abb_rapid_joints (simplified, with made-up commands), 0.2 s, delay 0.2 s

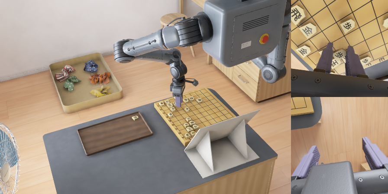R joints -13 -1 -12 130 27 -102 -104, 377 -169 194, 25 21 -95, 97 -3 25, 94. L joints 62 40 -112 120 -64 -39 -149, 245 169 67, 0 0 -100, -72 70 0, 29. Torso joints 554. Base. Camera -1150 994 1305, 74 -33 -59, -45 -89 -7
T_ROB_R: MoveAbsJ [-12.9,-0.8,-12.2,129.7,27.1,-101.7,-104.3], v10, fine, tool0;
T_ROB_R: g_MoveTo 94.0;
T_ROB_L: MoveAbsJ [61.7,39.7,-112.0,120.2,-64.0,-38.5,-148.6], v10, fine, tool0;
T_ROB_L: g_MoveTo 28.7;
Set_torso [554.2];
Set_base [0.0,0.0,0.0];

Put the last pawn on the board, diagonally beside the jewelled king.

T_ROB_R: MoveAbsJ [-12.9,-0.9,-12.1,129.7,27.1,-101.7,-104.5], v10, fine, tool0;
T_ROB_L: MoveAbsJ [61.3,38.6,-112.1,119.5,-63.8,-38.8,-148.8], v30, fine, tool0;
T_ROB_L: g_MoveTo 22.8;
